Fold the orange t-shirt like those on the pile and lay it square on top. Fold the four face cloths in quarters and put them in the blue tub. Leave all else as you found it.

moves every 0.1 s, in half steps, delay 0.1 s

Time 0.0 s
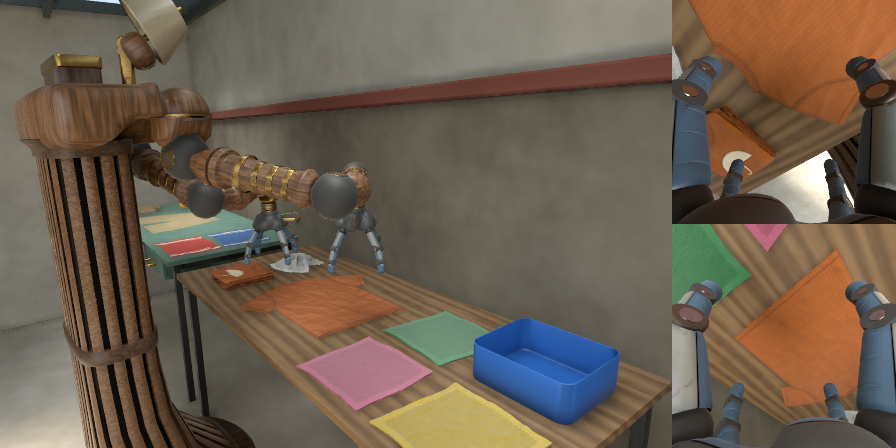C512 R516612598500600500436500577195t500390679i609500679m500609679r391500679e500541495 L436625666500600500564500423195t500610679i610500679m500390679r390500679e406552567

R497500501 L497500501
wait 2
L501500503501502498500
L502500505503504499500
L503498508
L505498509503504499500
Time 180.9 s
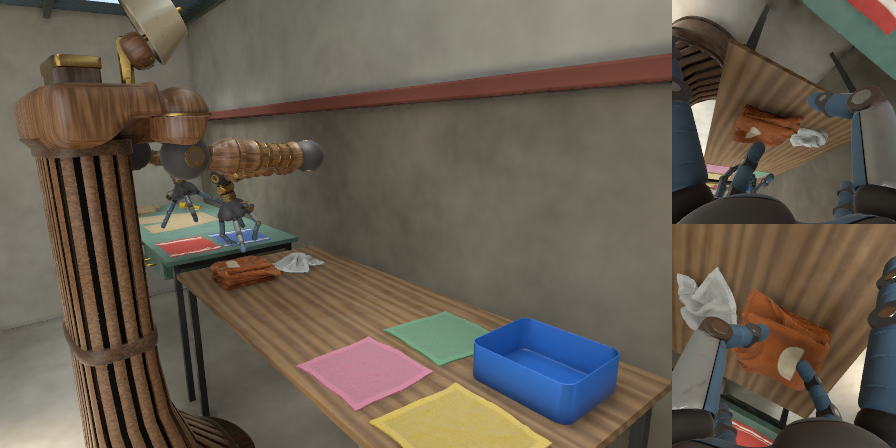C512 R406614689521597514404523485062t500459679i642500661m500541678r355500659e478528627 L331605766534593484470526592090t500555679i646500657m500445679r354500658e238505707

R530492503495512511500t500497500i504500496m500503500
R526494502497512512500t500494500i505500496m500507500
R525496503497510510500t500498500i505500496m500503500
R523496502496508509500t500494500m500507500
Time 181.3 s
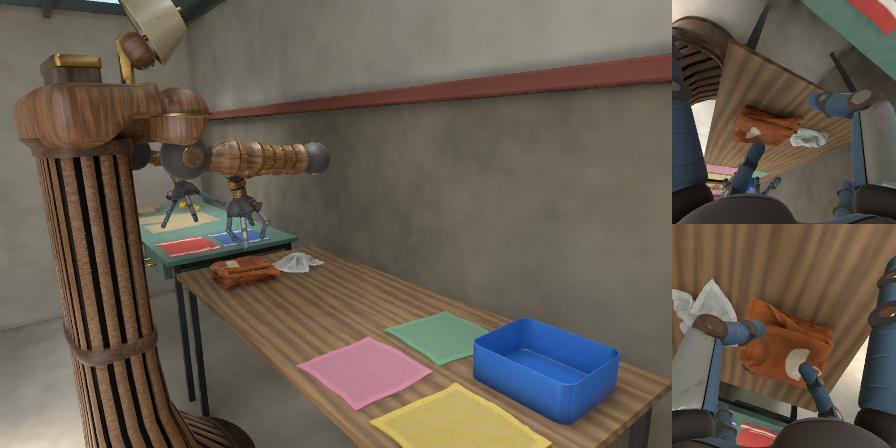C512 R412612690513599509401513493074t500453679i643500660m500546678r355500659e484530621 L331605766534593485470526592090t500555679i646500657m500445679r354500658e238505707

R519496502496508507500t500497500i502500498m500503500
R514500503496508507500t500493500m500507500
R513502502497506505500i502500498
R509500500e504496495
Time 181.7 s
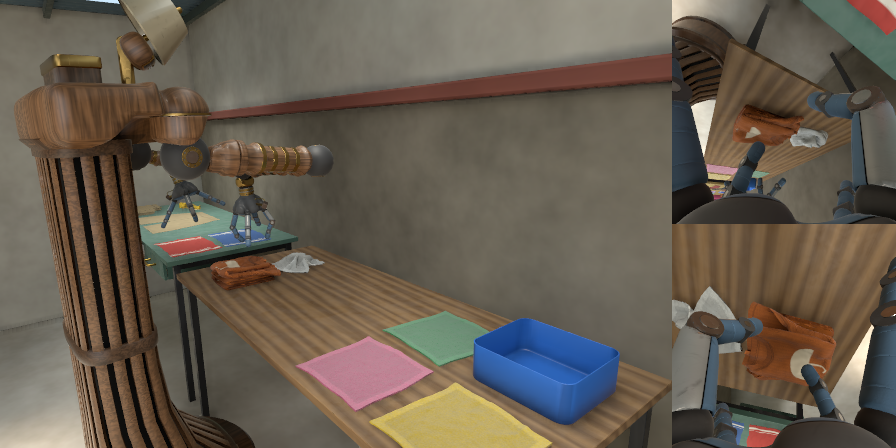C512 R415612691508600505400508498085t500447679i644500660m500552678r355500659e487531618 L331605766534593485470526592090t500555679i646500657m500445679r354500658e238505707

R504500497502502501500i503500497
hold
R499502497500500500500
R499500497
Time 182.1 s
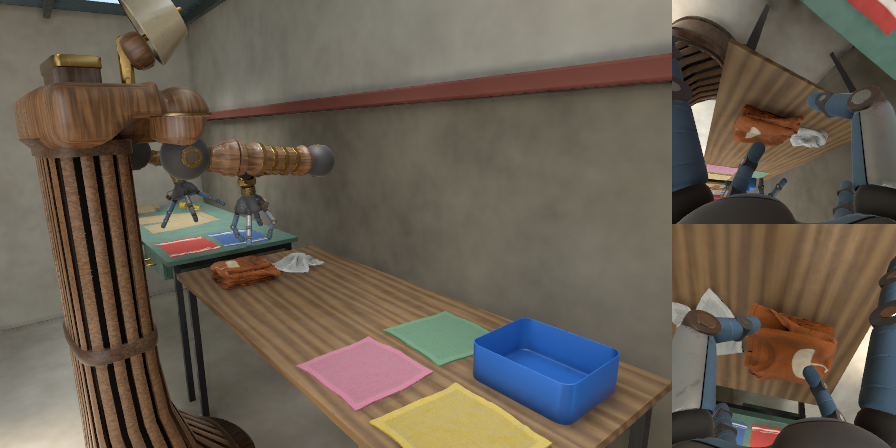C512 R416612691507600505400507499090t500445679i644500660m500555678r355500659e487531617 L331605766534593485470526592090t500555679i646500657m500445679r354500658e238505707

Rt500503500i502500498m500498500 L502500496t500497500m500502500
R501500498502504501500t500503499m500497499r499500499 L510500494t500497499i499500501m500504499r501500501
R501500498501508503500t500508498i499500500m500488498r502500502 L520500492499498502500t500491498i496500504m500512497r505500504
R502502496500510504500t500504500i503500497m500497500r498500498 L529502492498496504500t500497500i499500500m500504500r500500499
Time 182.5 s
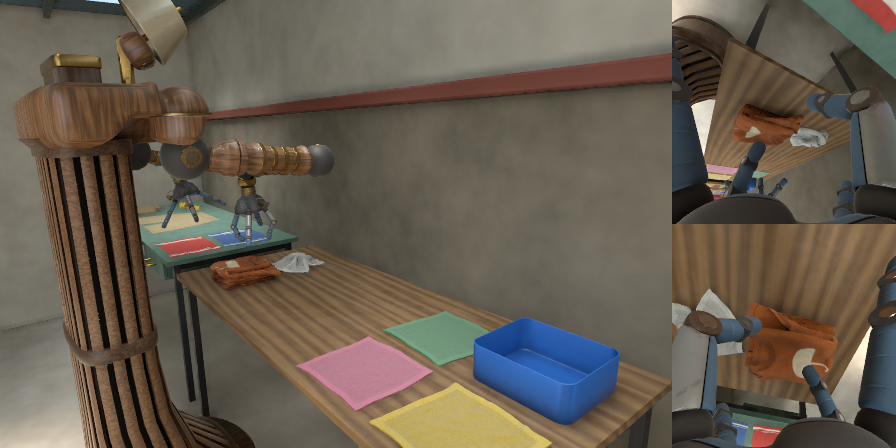C512 R416612691506600505400506501086t500448678i642500661m500553678r356500659e487531617 L333605766534593484470526592085t500552678i646500658m500447678r354500658e238505708

R504502497502512505500t500503501m500497501 L533504492498496504500t500497500i499500500m500504500r501500500
R503502499502514505500t500502501m500499501r497500497 L537504489498496504500t500492498i497500502m500511497r503500503e527490527
R503500499502514505500t500502499i505500496m500495499r498500498 L539504488497494505500t500497501i502500498m500502501r498500499
R504502500502516505500t500502500i505500496m500499500 L542506487497494505500t500498501m500502501
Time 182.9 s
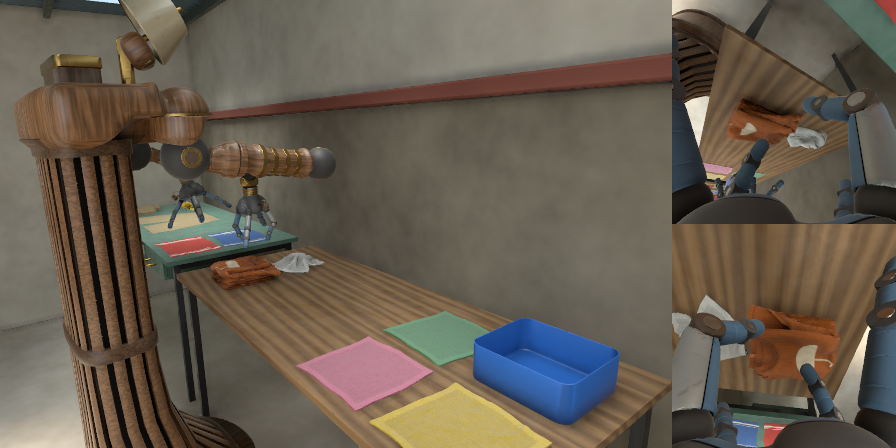C512 R416612691503600505401502511076t500452679i641500662m500548678r357500660e488533615 L340606764531594484466527590068t500545677i643500660m500457676r357500660e243503712

R506504501504518506500t500504501m500496501r497500497 L545508486497494505500t500502501i503500498m500498502
R506506501504520506500t500503501 L547508485497494505500t500493498i498500502m500511497r502500501e539492534
R506504501503520508500t500504500 L550510484497494505500t500496501i501500500m500503501r499500499e540486533
R508504502503520508500t500506500m500495500e510510485 L551514482499492506500t500497501m500502501
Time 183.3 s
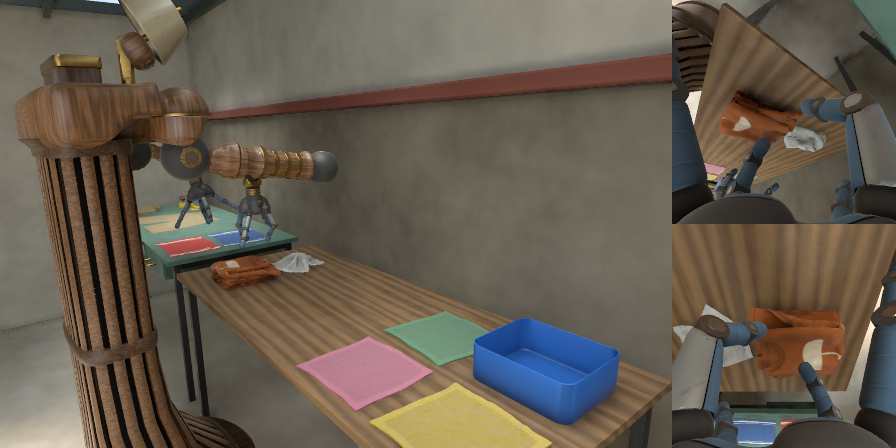C512 R418613692499600507403497525069t500456679i645500659m500544679r358500661e490536613 L350607762528594483461528588062t500542677i645500659m500461677r357500660e250501719

R508506502503520508500m500494500e510508485 L551514482498492508500t500498501m500500502
R508508502503522508500t500505500m500494500 L551514482496494507500t500495500m500503501
R509510504503522508500t500505500m500494500 L552518481497492505500m500504500
R511510505503522508500t500505500m500494500 L552518481497492505500t500495500m500505500
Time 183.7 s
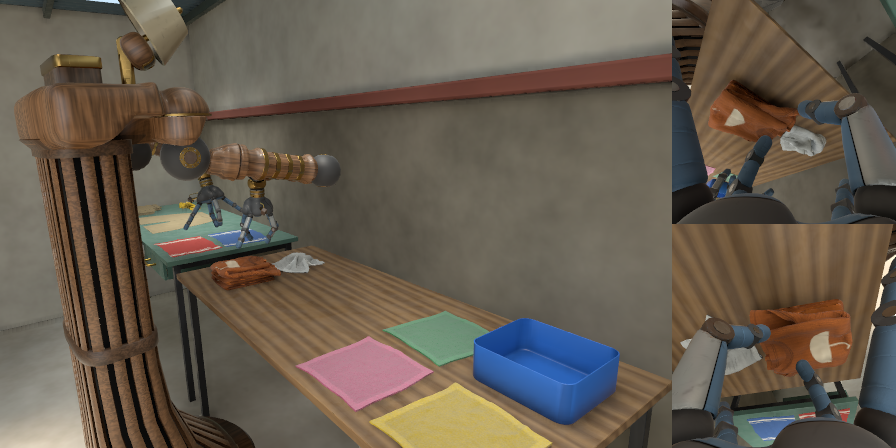C512 R419614693494599509409491540057t500462679i645500659m500538679r358500661e492539609 L361611759524595482454527585056t500538679i646500657m500462679r356500659e260499726

R511510505503522508500t500503499i501500499m500494498r497500497 L552518481496492507500t500495500m500505500
R511512505503522508500t500510496i498500501m500485494r500500499 L552520481496492507500t500495500m500505500e555504533
R511514505505522509500t500505500i502500498m500496500r496500497 L551522478496492507500t500495500m500505500e556504532
R513514506505522509500t500502501m500498501 L548522479496492507500t500495500m500505500e555506529
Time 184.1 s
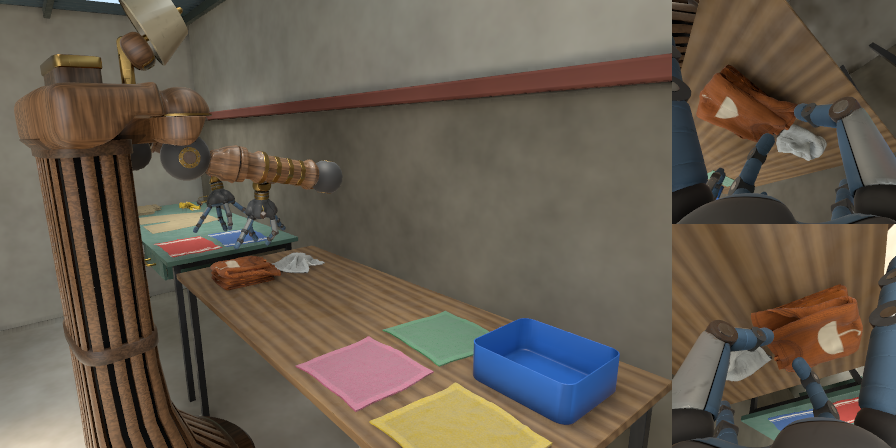C512 R422616696490599512418485555038t500470677i642500661m500528676r360500663e493544606 L373615755520596481447527581045t500532679i646500657m500467679r356500659e270500734

R512514503503522508500t500500502m500501503 L546522478497494505500t500498499i499500501m500504498e554508526
R511514505503522508500t500501500i504500497m500499500 L545522480499494506500t500492496i496500503m500513494r501500501e555504524
R512514508503522508500t500508496i500500499m500489495r501500500 L544520479500496504500t500499499i499500500m500502499r498500498
R513516506504522506500t500501500i502500498m500498500r498500498 L542522478499498502500t500493497i498500502m500510496r501500500
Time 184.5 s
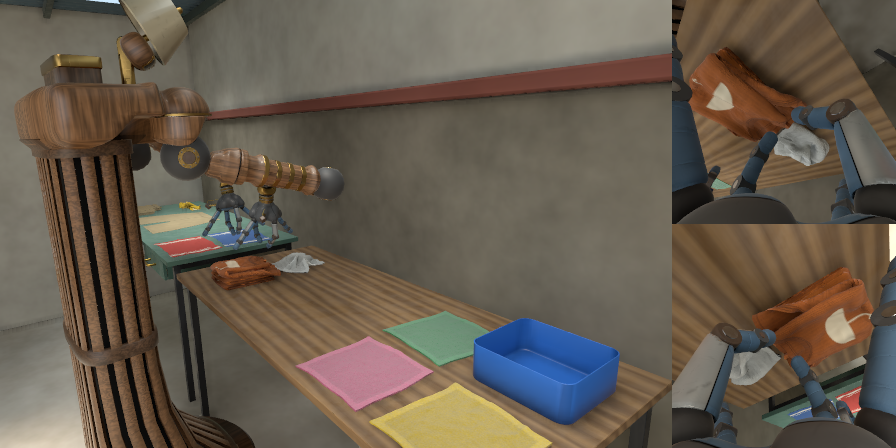C512 R424619697486598516429479568037t500472678i644500659m500528678r356500660e494549602 L383620751516597480442526577030t500525677i644500659m500476676r356500660e282501740

R511516505504520506500t500506497i498500502m500490496r500500499 L539526479t500489495i493500505m500516492r504500503
R508516506502514505500t500510495i494500505m500484492r501500501 L536528482t500484492m500523487r507500506
R508518511503510504500t500499501i501500499m500501501r495500496 L534526481t500506504i503500497m500492505r494500495e536514513
R502526519t500501500i499500500m500497499r496500497 L529526481i508500494r490500491
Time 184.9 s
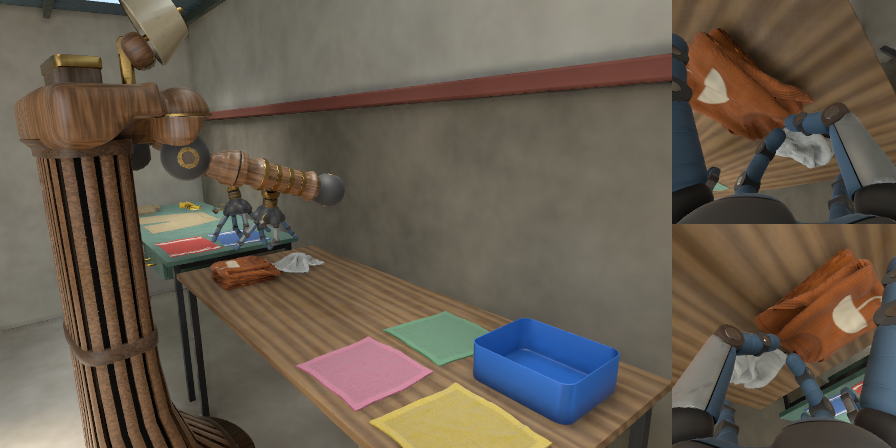C512 R426623700484597520440475576013t500481674i641500662m500514672r361500664e495553599 L391626747516597479441526577000t500513671i637500664m500493667r364500666e290506743

R495532524500502500500t500492505i506500495m500513507r495500496 L527526482i507500495m500481511r491500492
R490534529i503500497r496500496e481510526 L525524485i503500498
R490532531e481508524 L522520486r496500496
R492530525e481512520 L518518486
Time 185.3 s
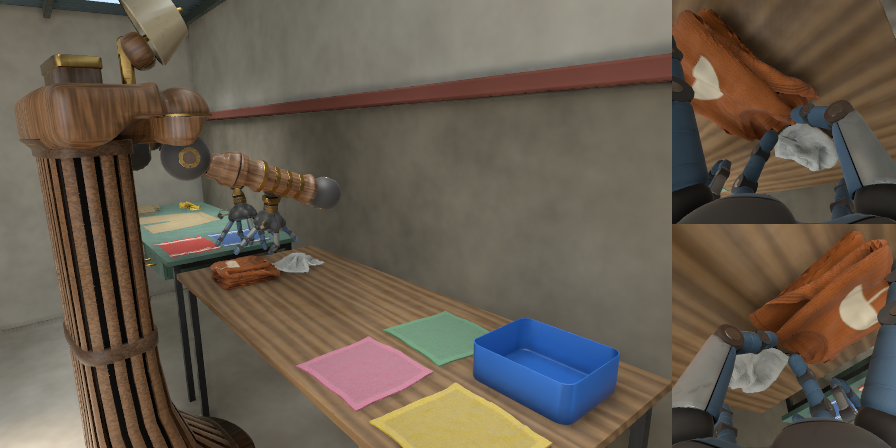C512 R425630706484597520441475577030t500474678i645500658m500524678r357500660e491556602 L397632744516597479442526577033t500527679i646500658m500474679r357500660e297509745

R493524519502500501500r496500496e486510515 L515514487
R496514509r497500497 L509508491r495500496
R499504502
Lr497500497
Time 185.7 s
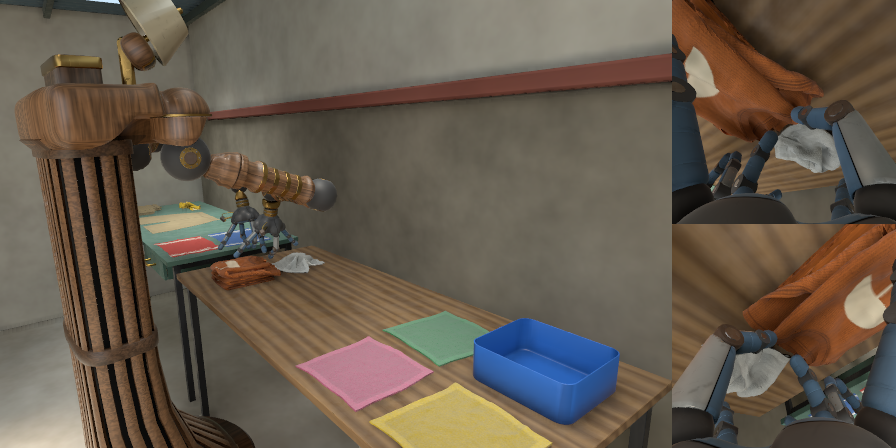C512 R424634710484597520441474577033t500473679i646500657m500526679r358500661e488558606 L400634743516597479442526577033t500527679i645500659m500474679r355500659e300512746

Rr497500497
R499502497
R496504498r497500497 L500504496
R496508498498500499500r497500497 L502508492502500501500
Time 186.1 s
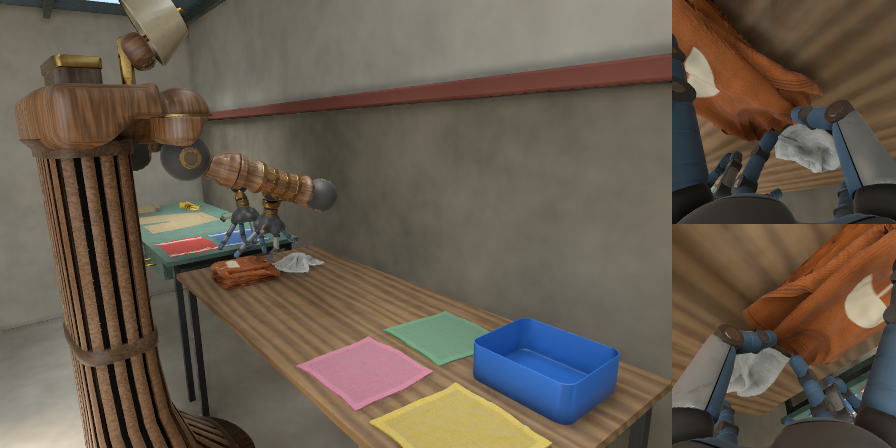C512 R424634710484597520441474577033t500473679i646500657m500526679r359500662e488558606 L400634742516597479442526577033t500527679i645500659m500474679r354500657e300511746

R494512499r497500497 L503512490
R494514499499500497500r494500495 L503514490504500502500
R493516501499500497500 L503516490
R491518500498500499500 L503516488504500502500e522500504
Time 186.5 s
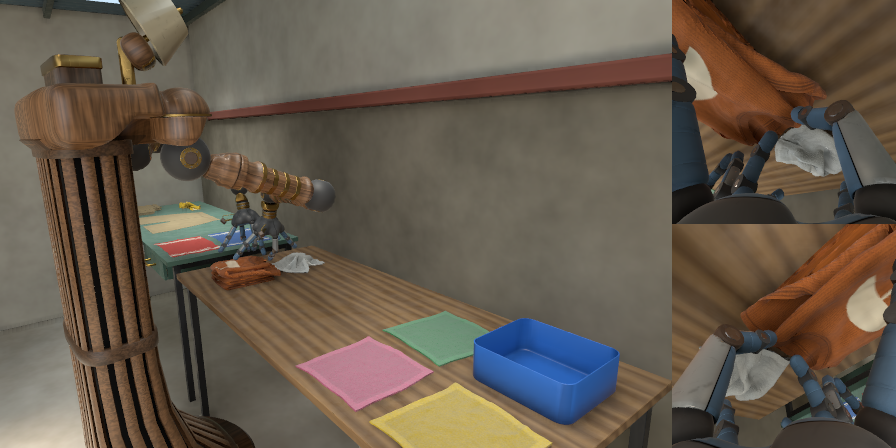C512 R423637710485597519441476577033t500473679i646500657m500526679r359500662e487559607 L400637741515597481441524577033t500527679i645500659m500474679r354500657e302512747

R491520500496500498500 L503520490
R496520500 L504520491504500502500
R496522500499500497500 L502522492503500504500
R496520500499500497500 L502520492
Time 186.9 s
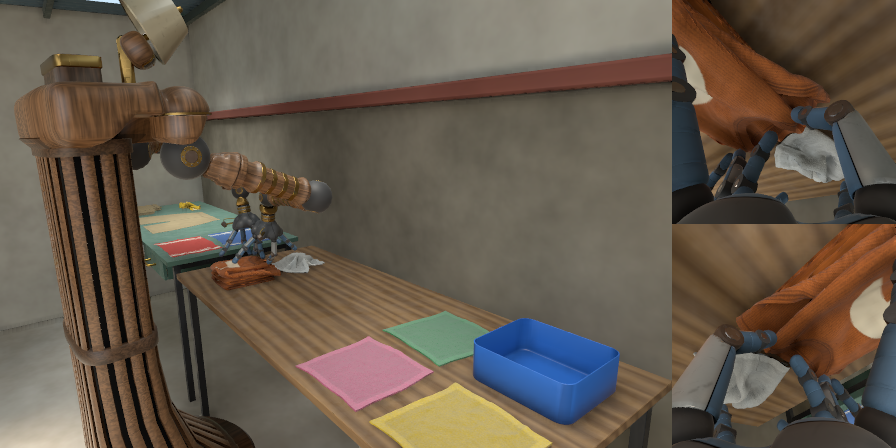C512 R422641711486598517441478577033t500473679i646500657m500526679r354500658e484560610 L401641739514598483441522578033t500527679i645500659m500474679r354500657e305513748

R496520500 L503520495502500501500
R498520499 L503520495
R498518499 L503518495e513508502
R498516499500500500500 L502516496
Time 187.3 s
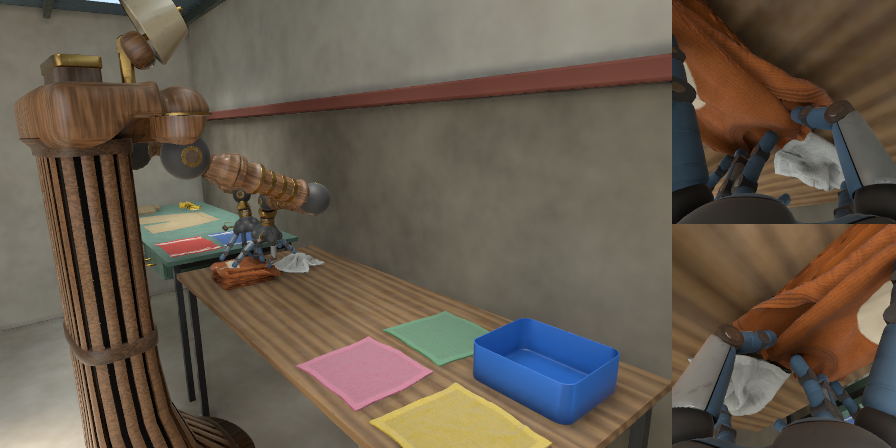C512 R421646711487598516440479578033t500473679i646500657m500526679r354500658e482562611 L401646739513598483441521578033t500527679i645500659m500474679r354500657e308516748

R499514497 L499512497
R501510498t500502500m500498500 L499510497t500497500m500502500
R498506499502500501500t500504498i499500501m500494497 Lt500495498i499500500m500508497r502500502
R498502499504500502500t500510495i496500504m500485493r504500503e502498496 L502502496499500497500t500489494i496500503m500517491r507500506
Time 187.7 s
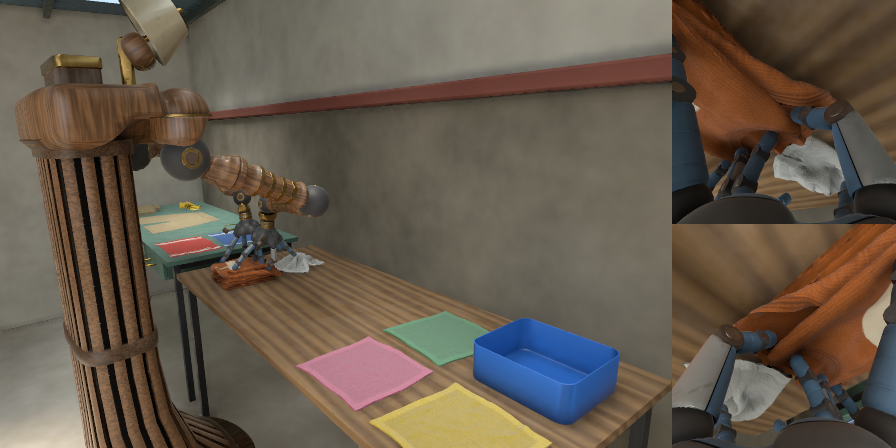C512 R421648712487598516440479578032t500474679i646500657m500525679r354500658e482564611 L402648738513598483441521578031t500525679i645500659m500474679r354500657e309517748

R500500500505500503500t500516491i494500505m500477487r507500506 L500500496495500496500t500483490i493500505m500526485
R500500500505500503500t500517491i492500506m500476486r508500507 L500500496495500497500t500484491i493500505m500523486r508500506
R498500499505500504500t500511494i492500506m500484490r508500506 L500502496495500497500t500490495i495500504m500514491r508500506
R499500497505500504500i492500506r508500506 L502500496495500496500i497500502m500511493r508500506
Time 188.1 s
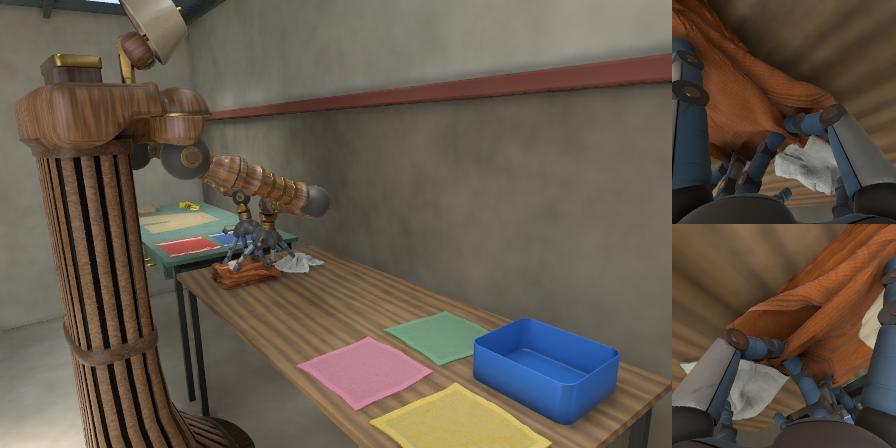C512 R420648712485597519441475577002t500488672i639500663m500509671r361500663e482564609 L402648738515597480441525577002t500513672i632500669m500491670r362500664e307519748

R499500497506500505500t500507497i492500505r508500506 L501500498495500496500m500512493r508500505
R498500499509500504500i492500505m500488493 L501500498494500495500t500492496i499500501r508500505
R501502498508500506500t500508496i492500505m500487493 L501500498492500494500t500491495i497500502m500513492r508500505
R499502497508500506500t500509495i492500505m500486492 L500500496492500494500t500490495i496500503m500514492r508500505
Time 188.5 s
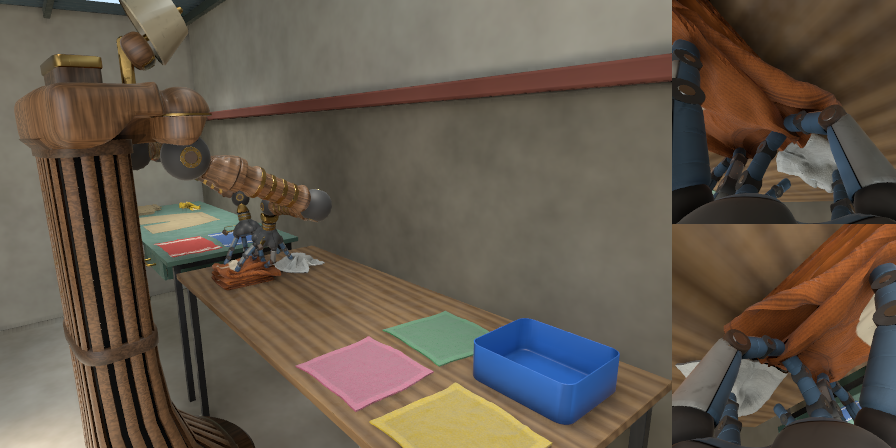C512 R420648712481595524442470575001t500488673i630500669m500509671r371500671e484567606 L402649738518595476442530576002t500513673i631500670m500492671r371500670e304522748

R498500499t500510495i492500504m500485491r501500500 L500502496495500496500i497500502r509500505
R498502499i492500504 L502502496t500490494r508500504
Ri493500504 L502502496t500489494i501500499m500515490
Rt500510494m500484490r504500502 Li501500499r504500502
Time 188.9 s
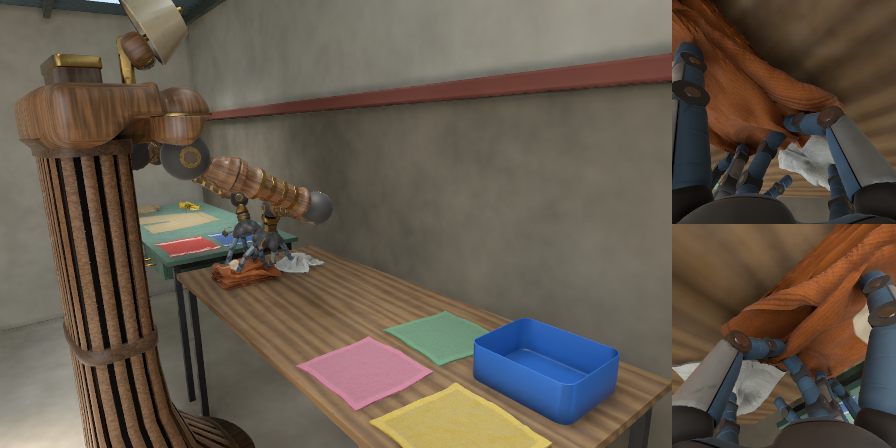C512 R420648713479594527443466575001t500488674i622500673m500509673r372500671e484568604 L403649737521594473443534575002t500513674i628500672m500492672r381500676e301526747

Ri495500503r506500504 Li499500500r503500501
Ri495500502m500483489r507500504 Li496500502m500516489
Rt500511493 Lt500489493i495500503
Rr501500500 Li494500503
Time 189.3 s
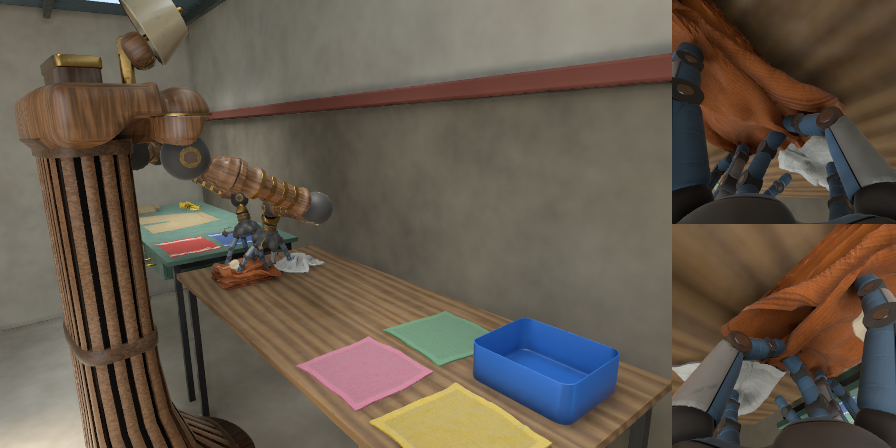C512 R420649713479594527443466575001t500488674i617500676m500509673r378500675e484569604 L403649737521594473443534575002t500512674i627500672m500491673r385500677e301526747

Rr501500500 Li494500503
Rr502500501
Rr503500501 Li495500502
Rr503500501 Li495500502
Li495500502
Rr503500501 Li496500502
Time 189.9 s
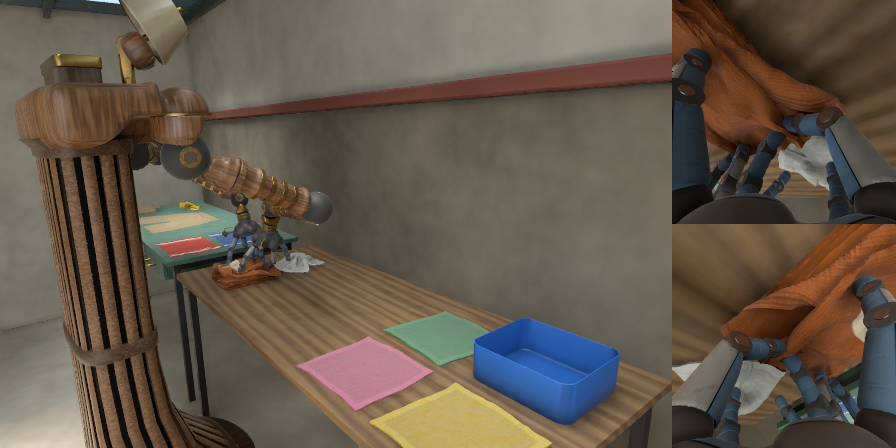C512 R420649713479594527443466575001t500488674i616500676m500509673r382500676e484569604 L403649737520594473443534575002t500512674i619500675m500491673r385500677e302526747

hold
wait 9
R499490497 L499488497
R500478496 L497478496
R501470494 L497470496e496476500
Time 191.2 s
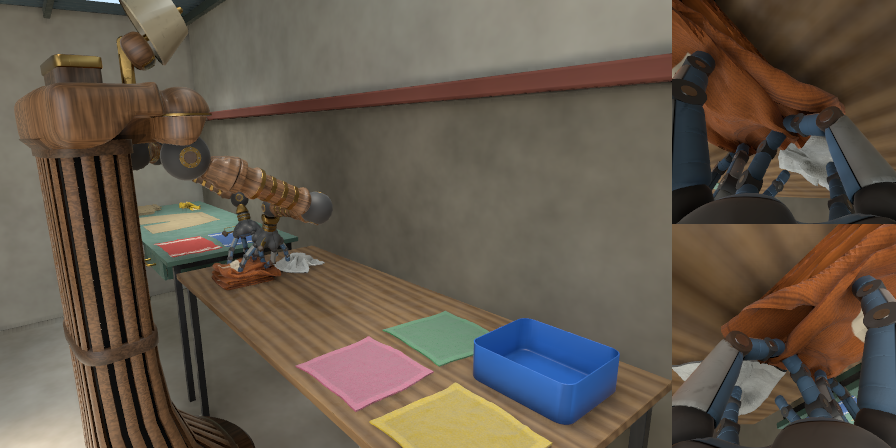C512 R420648713479594527443466575001t500488674i616500676m500509673r384500677e484568604 L403648737520594473443534575002t500512674i617500677m500491673r385500677e301525747

R501468494 L495468496e496474500
R501466494e511480501 L495466496e490476497
R497464492e511478501 L494464495e488478497
R495462491e509480500 L491460496e487474496
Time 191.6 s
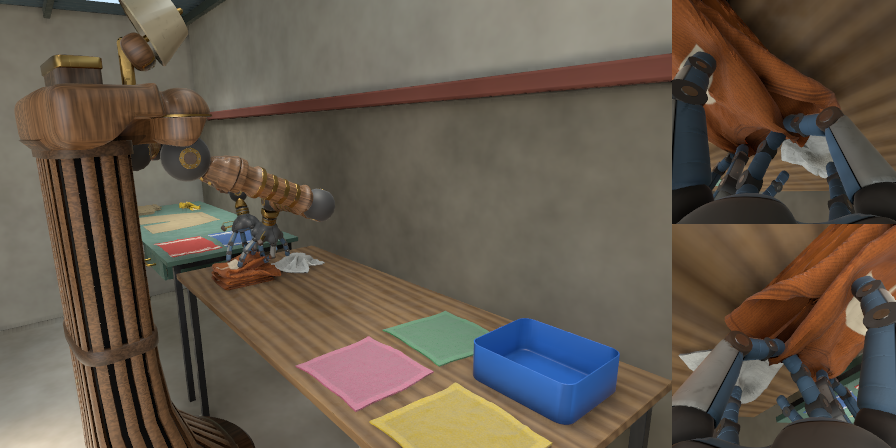C512 R420641712479594527443466575001t500488674i616500677m500509673r384500677e487565603 L402641737521594473443534575002t500512674i616500677m500491673r385500677e299520747

R494460490e509482500 L490460493e485474495
R494456490e509480500 L489458490e483472494
R489456486e509482500 L486456491e481470493
R486456484e509482500 L484454488e478468491
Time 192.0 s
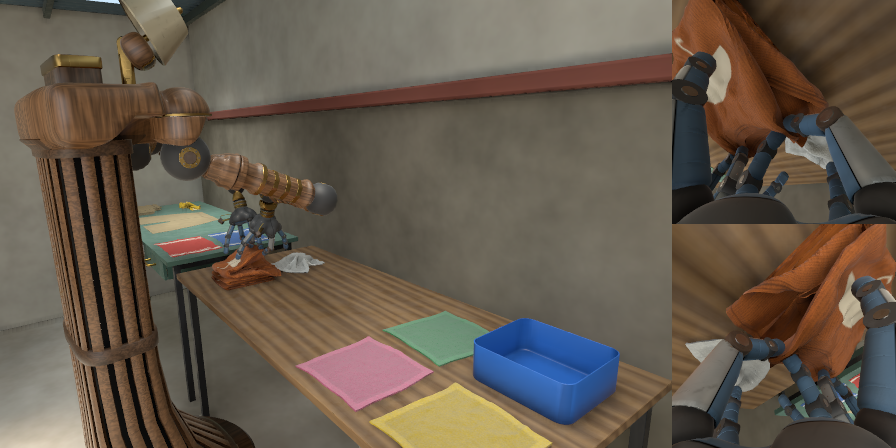C512 R419632711479594527443466575001t500488674i616500677m500509673r384500677e489561603 L400632736521594473443534575002t500512674i616500677m500491673r385500677e296513745

R482454482e508480502 L479454488e476468490
R483450480e508478502 L478452485e474466490
R483450480e508478502 L479448483e473464487
R482448482e507476504 L481446484e476464486
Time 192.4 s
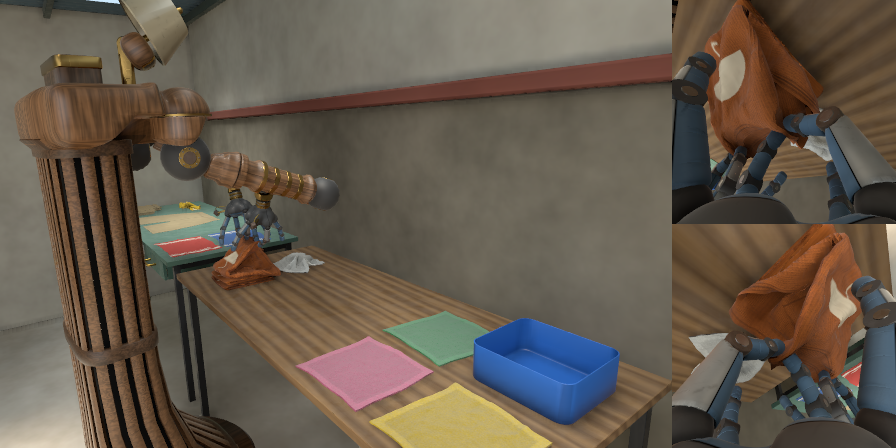C512 R415621707479594527443466575001t500488674i616500677m500509673r384500677e491556604 L396622734521594473443534575002t500512674i616500677m500491673r385500677e290505743

R483446485e506474505 L484446488e476464486
R485442486e505472507 L485444486e474464485
R486440484e505470507 L483440485e473464482
R483438485e505468507 L483438485e476460481
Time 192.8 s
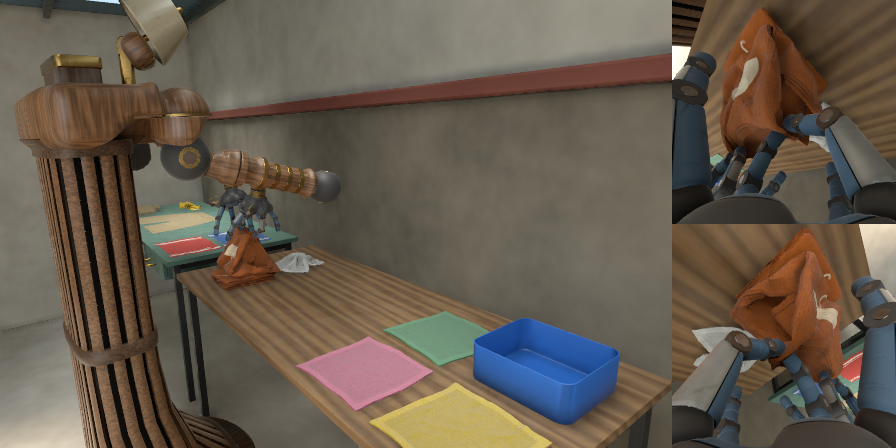C512 R412609704480594527443466575001t500488674i616500677m500509673r384500677e492551605 L392610731521594473443534575002t500512674i616500677m500491673r385500677e285497740

R483438485e505468509 L485436486e478460481
R485436486e502466510 L486434487e477462478
R488434488e501466512 L488434488
R491432491e502464510 L491434491e471496486
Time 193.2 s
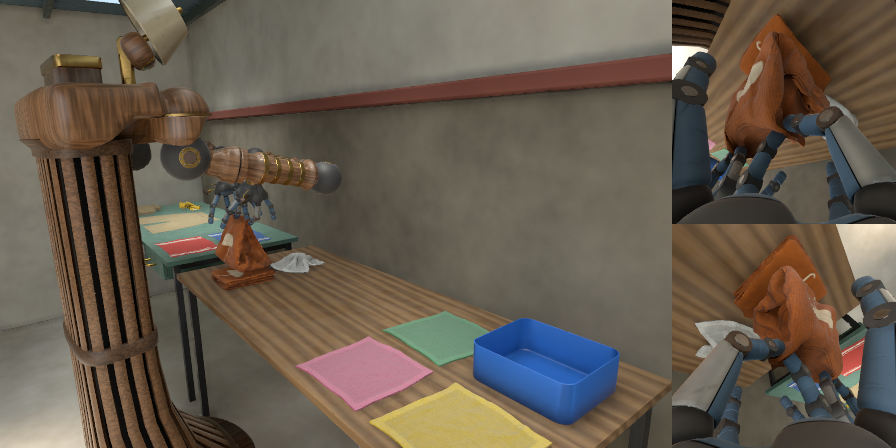C512 R408596701480594527443466575001t500488674i616500677m500509673r384500677e493543607 L389596728521594474443534575002t500512674i616500677m500491673r385500677e279487735

R494432495e502462510 L494432495e472506489
R499430497e503460508 L499430497
R504426497e501458507 L504428497e488496492
R508424497e502458505 L508424497e489512499
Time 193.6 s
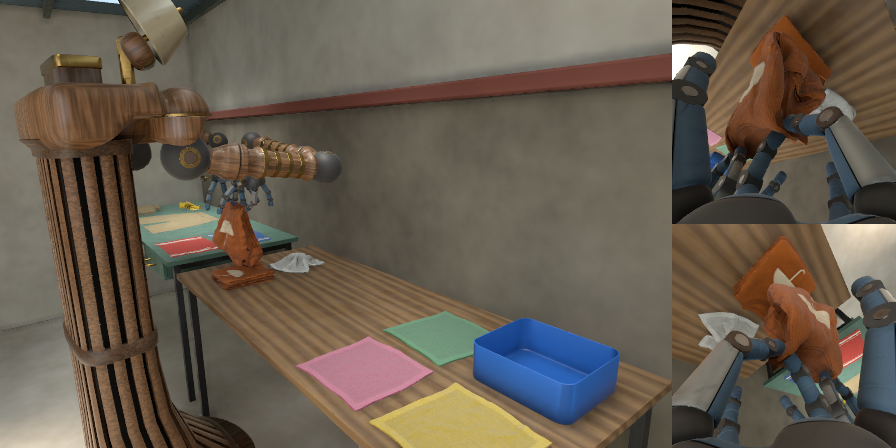C512 R407580701479594527443466575001t500488674i616500677m500509673r384500677e493535609 L387581727521594473443534575002t500512674i616500677m500491673r385500677e274484731

R509424500e502458505 L509424500e496500498
R513426502e501458503 L513426500e504492500
R515426501e502458501 L516426499e507508508
R516428499e502458501 L516428499
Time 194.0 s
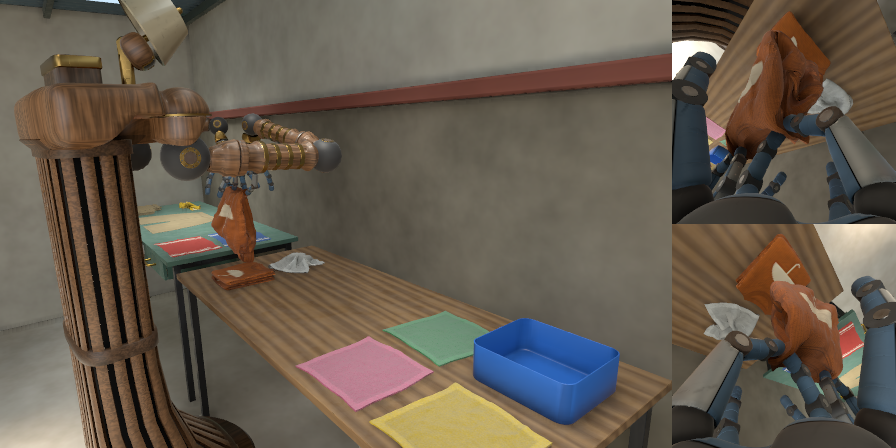C512 R409564701479594527443466575001t500488674i616500677m500509673r384500677e493525610 L389564728521594473443534575002t500512674i616500677m500491673r385500677e273484730

R516430499e501462498 L518430500e509494504
R522432495e503464495 L522432495e520508514
R523436494e504466491 L523436494e525510517
R517462493 L517462493
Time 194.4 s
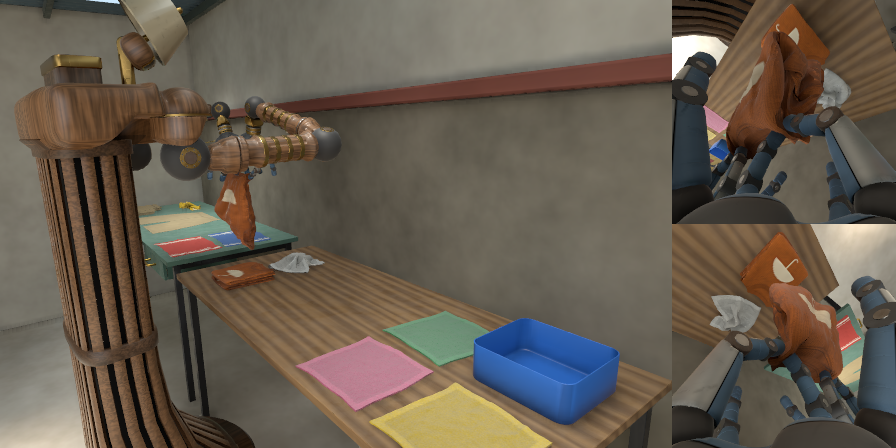C512 R413548702479594527443466574001t500488674i616500677m500509673r384500677e494516610 L393548728521594473443534575002t500512674i616500677m500491673r385500677e276484732

hold
hold
hold
R499500497 L499500497
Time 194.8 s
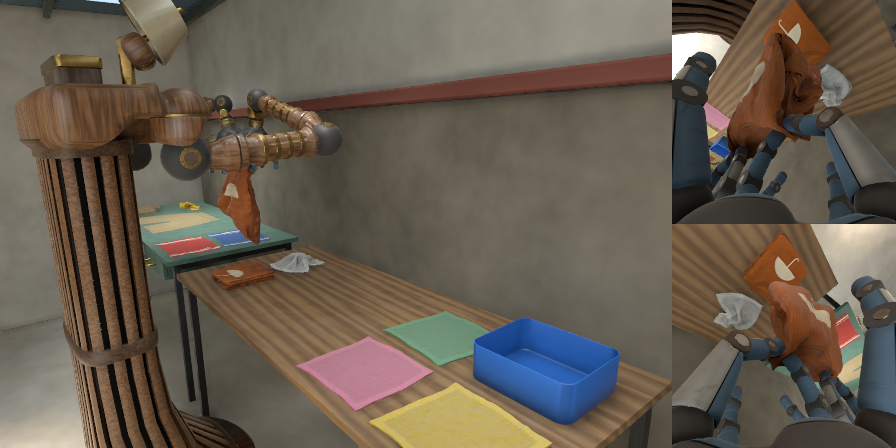C512 R415543701479594527443466575001t500488674i616500677m500509673r384500677e494514609 L395543727521594473443534575002t500512674i616500677m500491673r385500677e278484733

hold
R500500496
R511484492 L511484492
R530456484 L530456484e533496514
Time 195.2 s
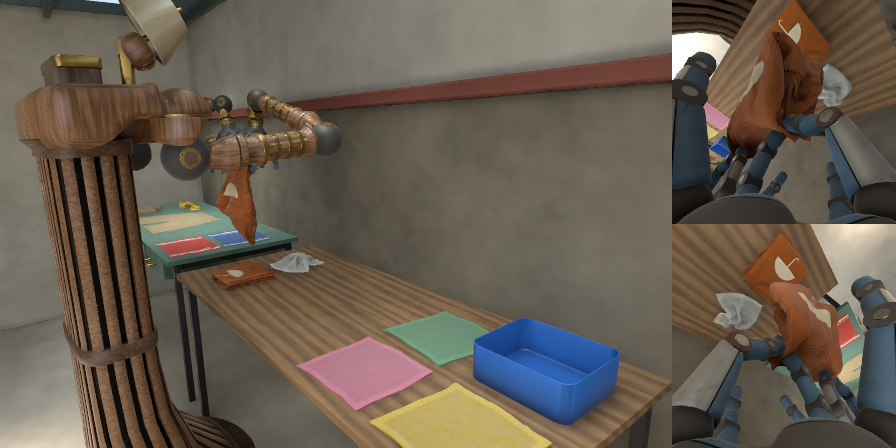C512 R415543701479594527443466575001t500488674i616500677m500509673r384500677e494514609 L395543728521594473443534575002t500512674i616500677m500491673r385500677e278484733

R548440474 L546438474e551500523
R555442469 L555440469
R558454468 L557456470e559494520
R557472470 L557472470e565516527
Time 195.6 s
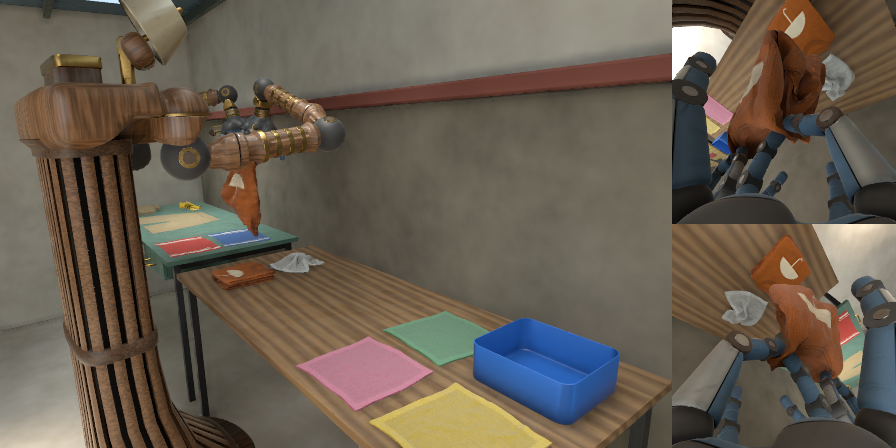C512 R424532697479594527443466575001t500488674i616500677m500509673r384500677e497509603 L404532723521594473443534575002t500512674i616500677m500491673r385500677e287482736

R557488470 L557486470
R557494470 L557494470
R560496467e522508455 L560496467e560488509
R561498465e524508451 L561496465e562486506
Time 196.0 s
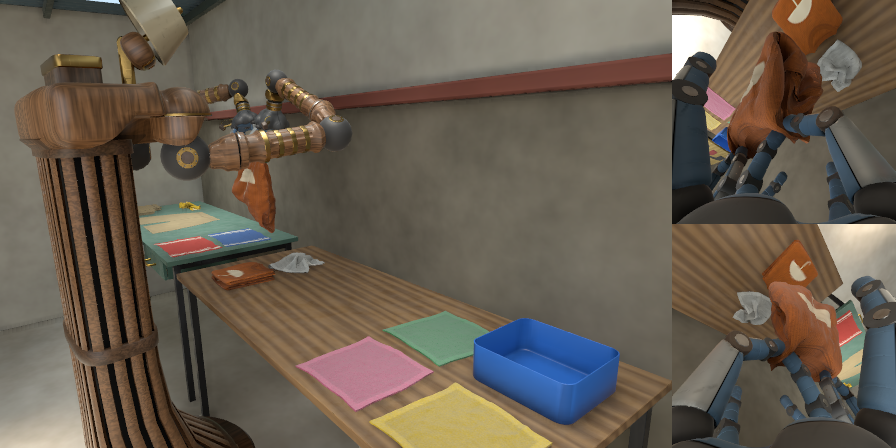C512 R437528692479594527443466574001t500488674i616500677m500509673r384500677e502509595 L417528718520594473443534575002t500512674i616500677m500491673r385500677e301483741

R564498464e521510452 L563498466e563486504
R564498464e519512452 L564498464e568496506
R564498464e518510453 L564498464e575524514
R564500464e516512454 L564500464e576526513
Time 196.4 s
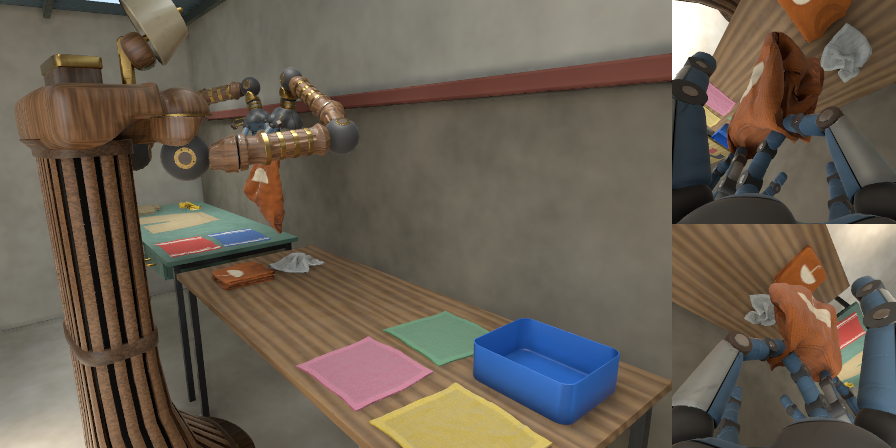C512 R451527685479594527443466574001t500488674i616500677m500509673r384500677e507511584 L431527711520594473443534575002t500512674i616500677m500491673r385500677e315480742

R565500467e516510454 L563500466e571506501
R563500466e514486444 L561498465e567494495
R560500467e514474440 L560498467e563494493
R560498469e510486452 L560500469e563492490
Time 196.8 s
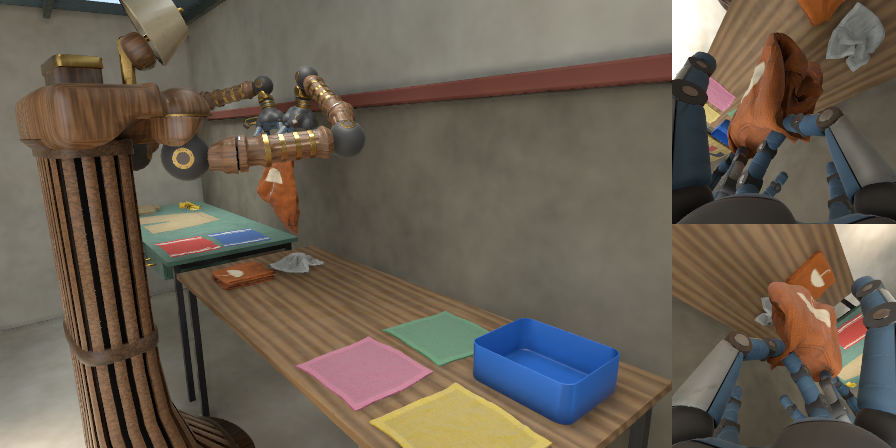C512 R466527678479594527443466574001t500488674i616500677m500509673r384500677e510512573 L446527704520594473443534575002t500512674i616500677m500491673r385500677e331483743

R558500473e508502461 L558500473
R555500473 L554500475
R554500475 L552500476
R551502478 L550502475
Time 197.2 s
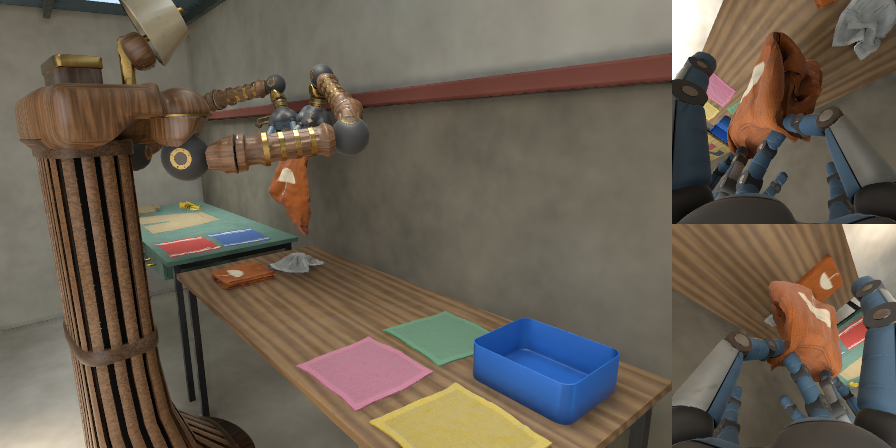C512 R479527672479594527443466574001t500488674i616500677m500509673r384500677e512511564 L459527698520594473443534575002t500512674i616500677m500491673r385500677e345481740

R548504479 L548504479e549498486
R546506478e502496472 L547504481e547498485
R545506480e502478463 L545504482e547502485
R545506482e501478467 L545508482e545504486
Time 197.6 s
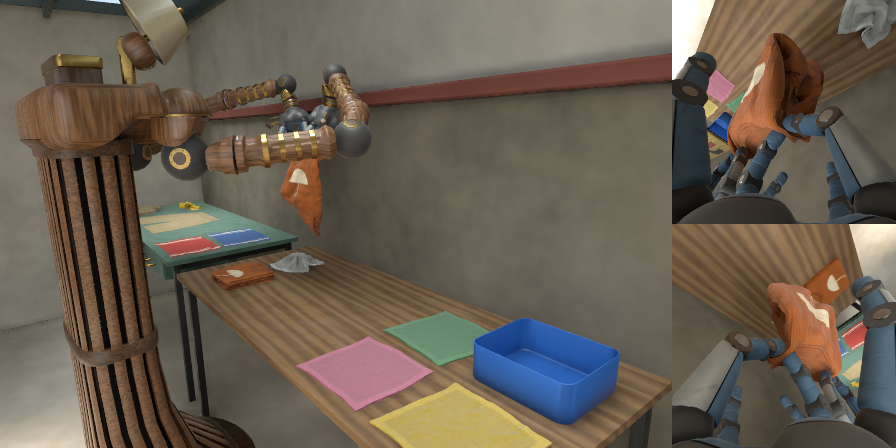C512 R490528668479594527443466574001t500488674i616500677m500509673r384500677e513512558 L470528694520594473443534575002t500512674i616500677m500491673r385500677e356481738

R541508484e501490476 L541508484
R540508486 L538508485
R538510485 L536508486
R536508486 L535508488
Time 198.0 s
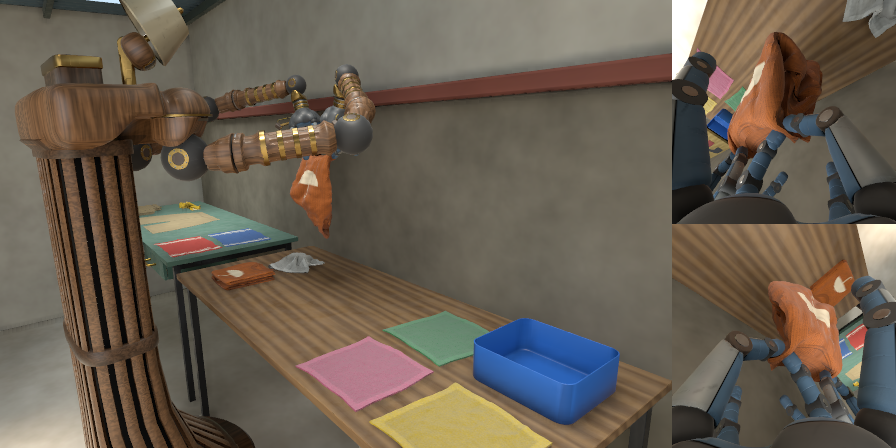C512 R500529665479594527443466574001t500488674i616500677m500509673r384500677e514509552 L480529691520594473443534575002t500512674i616500677m500491673r385500677e366482734

R532508489 L532508489
R528508489 L529508490e528502487
R526508488 L525506490
R525506490 L522506491
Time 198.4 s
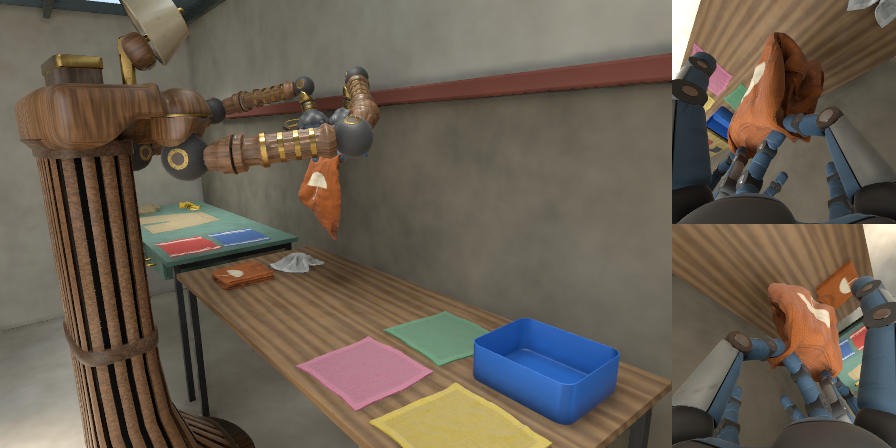C512 R508531662479594527443466574001t500488674i616500677m500509673r384500677e514511550 L488531688520594473443534575002t500512674i616500677m500491673r385500677e374483731

R517504493 L517506493
R506502496
hold
hold
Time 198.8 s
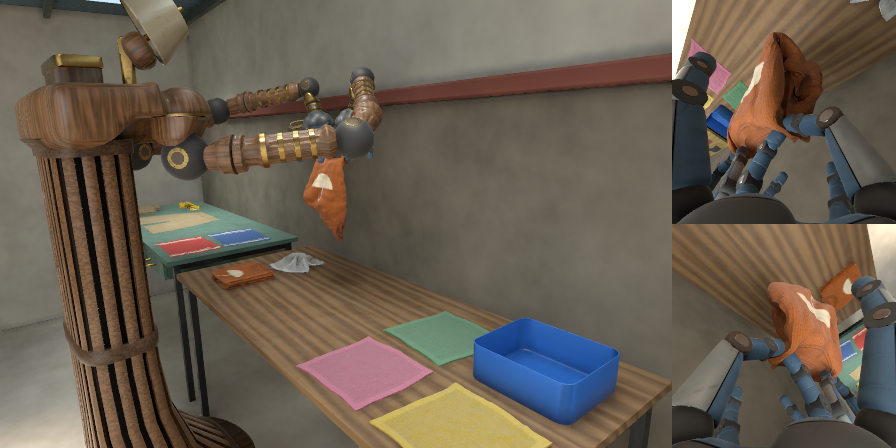C512 R512532661479594527443466574001t500488674i616500677m500509673r384500677e514512549 L492532687520594473443534575002t500512674i616500677m500491673r385500677e377484730

hold
L498500499
hold
R496500500 L496500500
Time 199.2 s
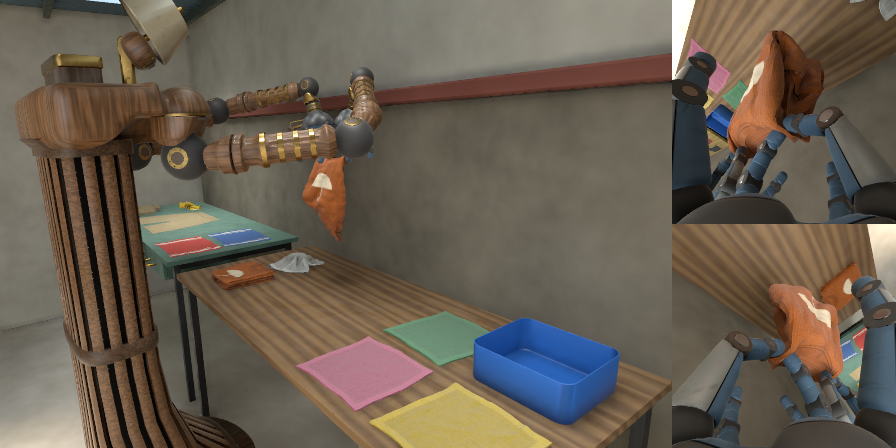C512 R512532661479594527443466575001t500488674i616500677m500509673r384500677e514512549 L492532687521594473443534575002t500512674i616500677m500491673r385500677e377484730

hold
hold
hold
R498500499
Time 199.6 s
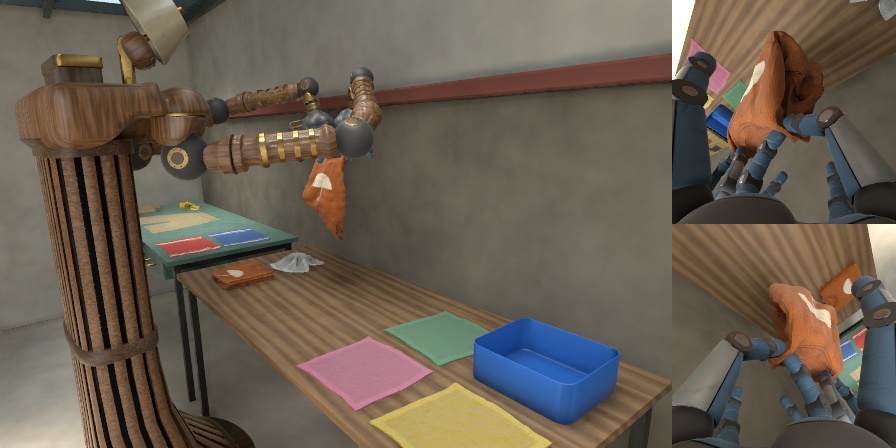C512 R511532661479594527443466575001t500488674i616500677m500509673r384500677e514512549 L492532687521594473443534575002t500512674i616500677m500491673r385500677e377484730

hold
hold
L497500501
hold
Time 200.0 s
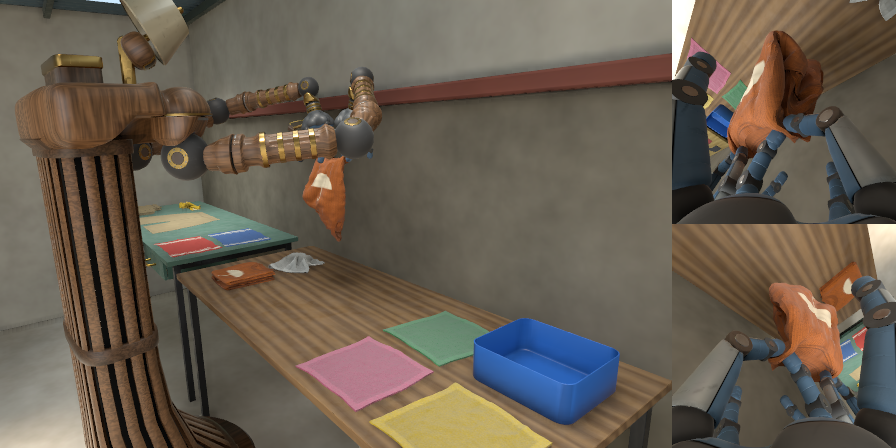C512 R512532661479594527443466575001t500488674i616500677m500509673r384500677e514512549 L492532687521594473443534575002t500512674i616500677m500491673r385500677e377484730

hold
hold
hold
hold
hold
